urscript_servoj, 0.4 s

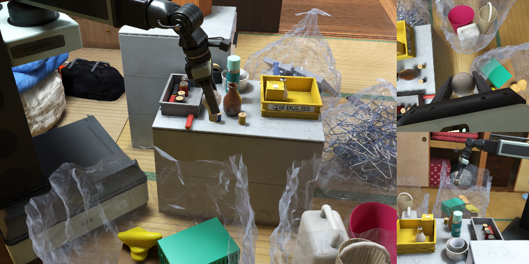R joints 68 69 8 -75 -30, 331 -594 707, 23 -19 -96, -62 -78 1, 55. Torso joints 452. Camera -307 -1369 1343, 48 65 -59, 80 -60 0
servoj([1.1835, 0.069, 0.1457, -1.3080, -0.5313])
rq_move(128)
set_torso([0.452])

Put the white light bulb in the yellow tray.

servoj([1.0157, 0.086, 0.1071, -1.3124, -0.3801])
rq_move(130)
